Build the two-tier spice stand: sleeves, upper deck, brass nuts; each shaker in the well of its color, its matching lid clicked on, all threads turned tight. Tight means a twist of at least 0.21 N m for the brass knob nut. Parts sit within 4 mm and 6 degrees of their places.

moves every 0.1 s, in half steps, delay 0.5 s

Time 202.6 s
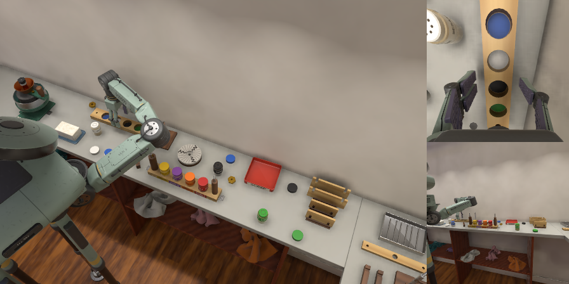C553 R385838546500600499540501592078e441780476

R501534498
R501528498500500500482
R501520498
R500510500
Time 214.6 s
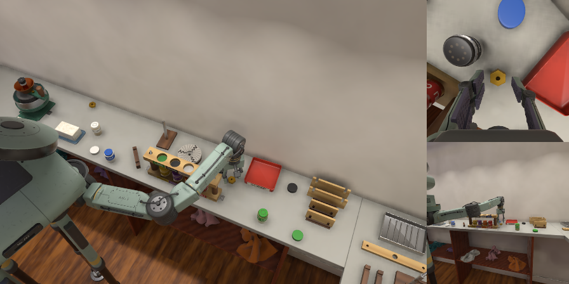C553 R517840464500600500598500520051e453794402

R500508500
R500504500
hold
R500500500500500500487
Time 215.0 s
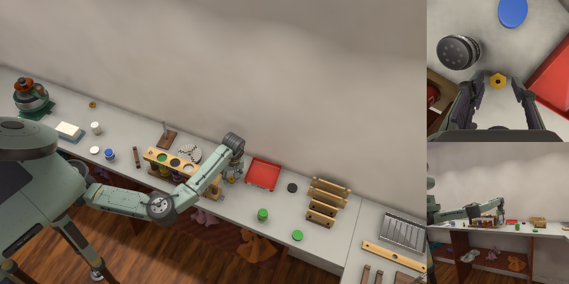C553 R516843464500600501598500520051e453796401

hold
hold
hold
hold
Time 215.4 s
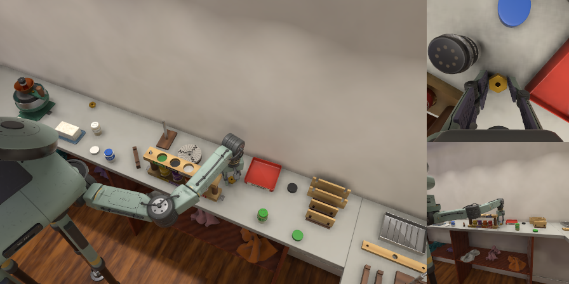C553 R516845464500600500598500520038e453797401

R500500500500500500493
R500500500500500500504
hold
hold
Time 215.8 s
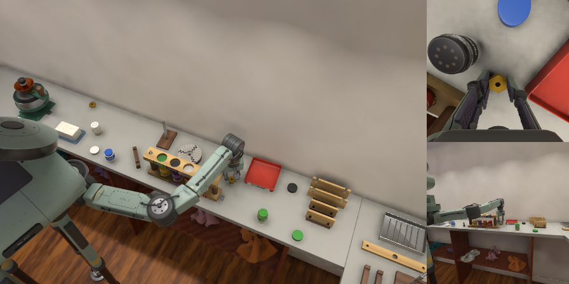C553 R516845464500600500598500520031e453797401

hold
hold
R500468500500488500500
R500432500500474500500
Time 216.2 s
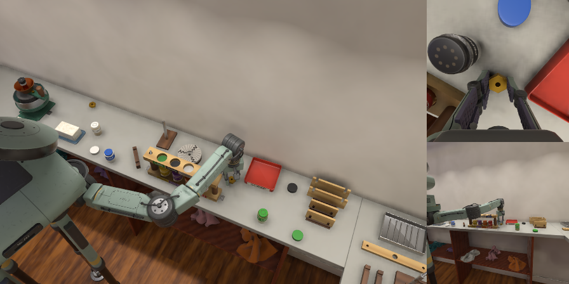C553 R516845464500600500598500520030e453797401

R500402500500458500500e498450517
R498392499499446502500e495442522
R492390494499438502500e490442515
R481396484500434500500e480432499
R464410466500434500500e469442468
R446422452500436500500e468460450
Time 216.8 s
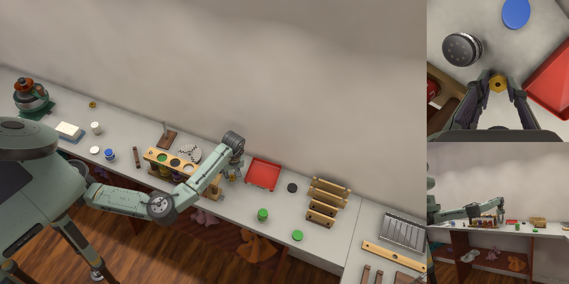C553 R517839464500600500596500529031e453795402

R435440442499440502500e462476433
R435462437499448502500e462492429
R451490450501464503500e471504442
R469510468501478503500e476502459
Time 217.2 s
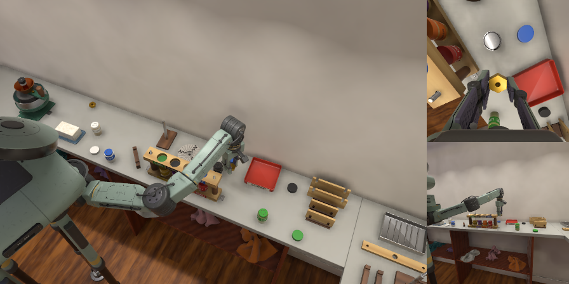C553 R514814462500600500571500570031e449779402

R485514485e488496480
hold
hold
R500500500500500500500
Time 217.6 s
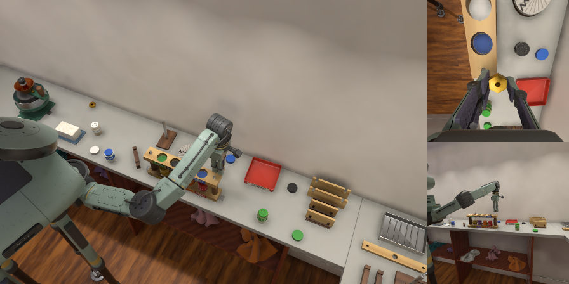C553 R502803451501600500540500592031e443776391

R500502500
R500506500
R499512502
R500516500
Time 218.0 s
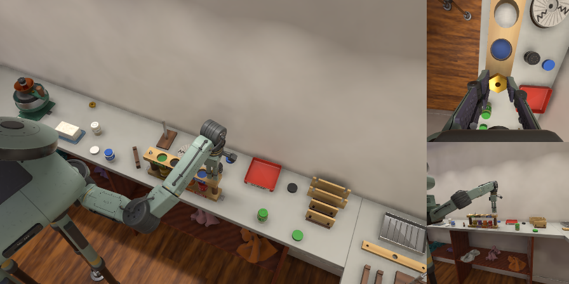C553 R498805447500600500530500595031e440775385

R500518500
R500516500
R500514500
hold
hold
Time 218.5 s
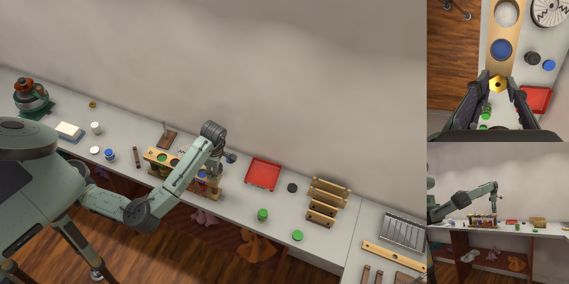C553 R498806447500600500530500595031e440777385

hold
R500500500500548500500e494486499
R499500502500596500500
R500500500500618500500e488472501
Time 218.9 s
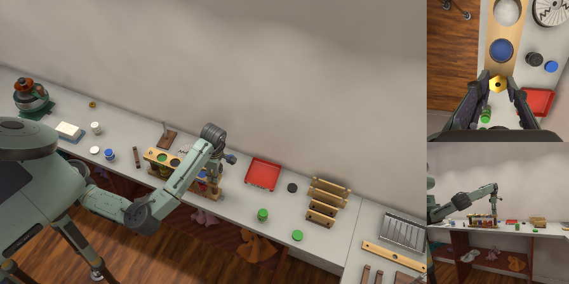C553 R498810447500600500530500595031e440779384

R500500500500620500500
R500500500500622500500
R500500500500620500500e499494502
R500500500500620500500
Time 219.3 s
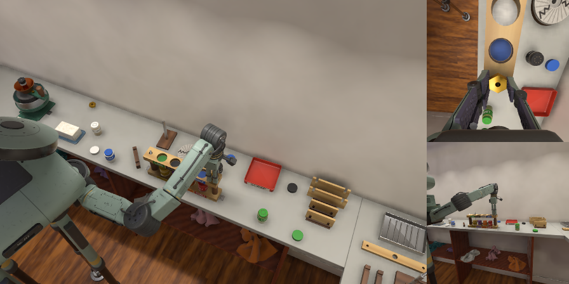C553 R498810447500600500551500586031e439776384

R500500500500620500500e501498503
R500500500500620500500
R500500500500622500500e499496502
R500500500500622500500e503504499
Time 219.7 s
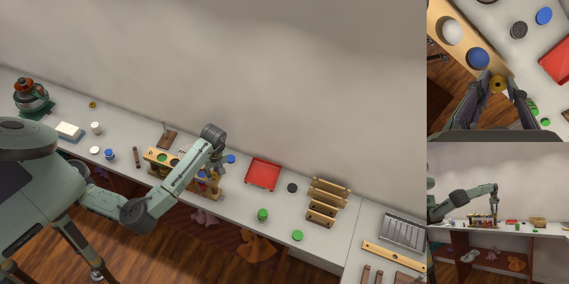C553 R498810447500600500596500527031e438773384

R500500500500620500500
R498500499500618500500e500500500
R498500499500620500500
R498500499500622500500e500500500
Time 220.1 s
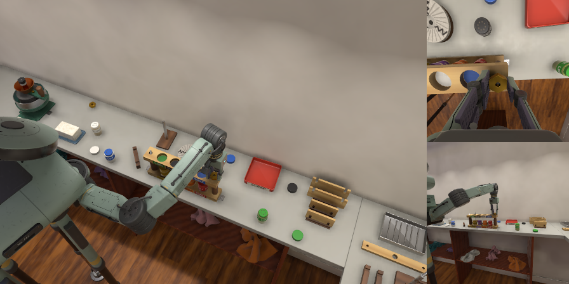C553 R498810447500600500583500444031e437772384

R498500499500620500500e503506499
R498500499500618500500
R497500501500622500500e500500500
R497500501500620500500
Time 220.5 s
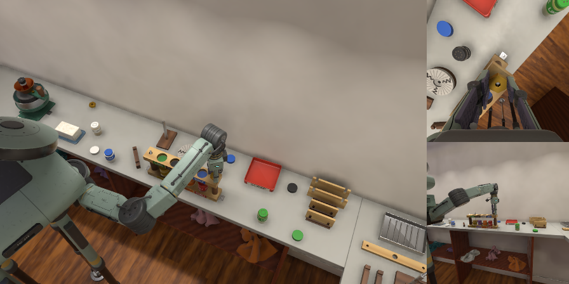C553 R498810447500600500510500401031e437772384

R497500501500620500500e500500500
R497500501500620500500e501504498
R497500501500614500513
R499500502500572500500
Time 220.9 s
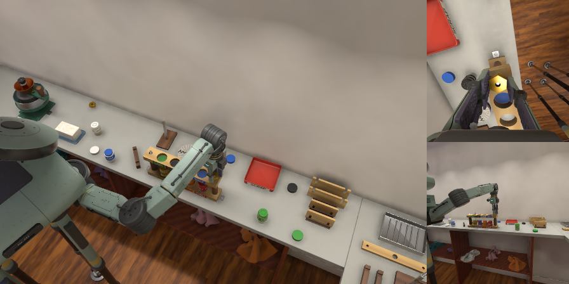C553 R498810447500600500430500429031e437772384

hold
R500500500500504500500
hold
hold
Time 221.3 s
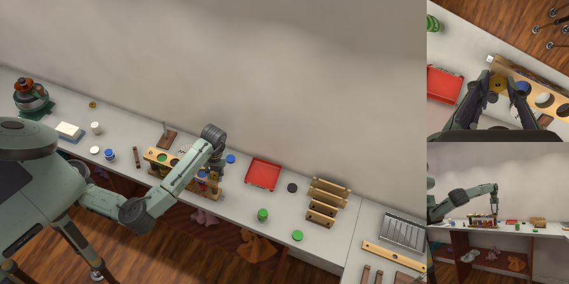C553 R498810446500600500402500519031e437772384

R500500500500492500500
R500500500500452500500
R500500500500408500500
R500500500500384500500e512526499
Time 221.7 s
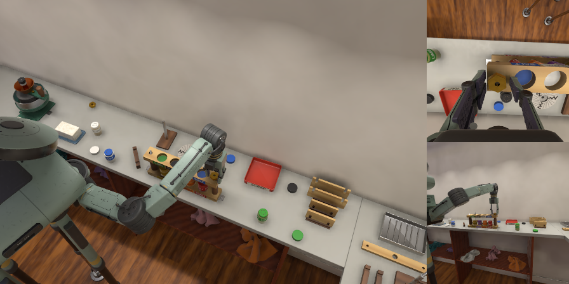C553 R498810447500600500408500539044e437771384

R502500501500380500500
R500500500500380500500e511522501
R500500500500380500500e500500500
R500500500500382500500e497494501
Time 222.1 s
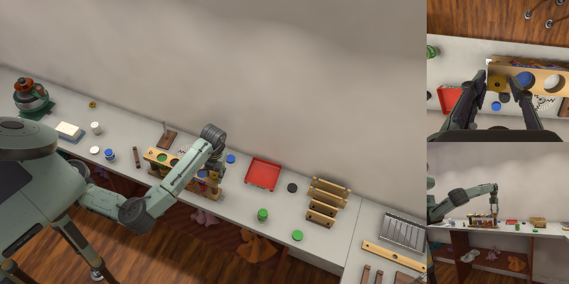C553 R498810447500600500404500526044e437772384

R500498500500382500500e504504502
R500500500500382500500e498496499
R500500500500378500500e498498499
R500500500500378500500e502504501
